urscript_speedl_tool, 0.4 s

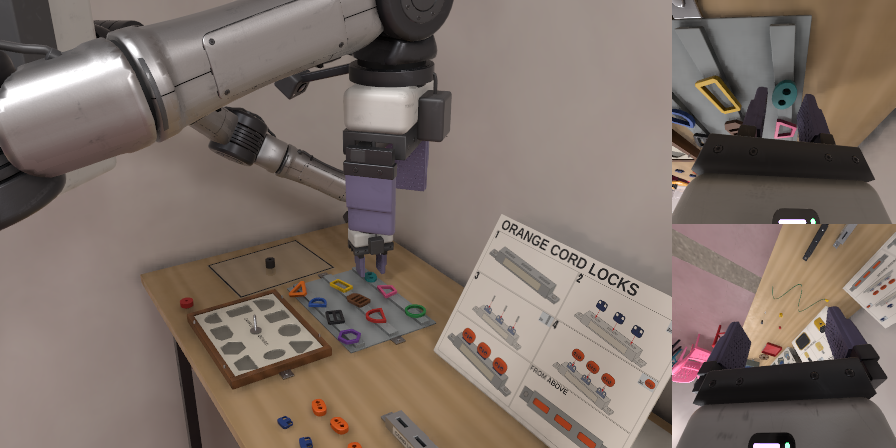R 43 219 549, 0 100 0, 36 0 93, 94. L 64 737 1389, 0 100 0, 96 0 29, 39. Base. Camera 778, -1 41 91, 100 2 0

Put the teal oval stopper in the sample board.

speedl(in_tool([0.000, 0.000, 0.000, 0.00, 0.00, 0.00]), a=5) # right
rq_move(0) # right
speedl(in_tool([0.001, 0.000, 0.020, 0.00, 0.00, 0.02]), a=5) # left
rq_move(149) # left
set_base([0.000, 0.000, 0.000])
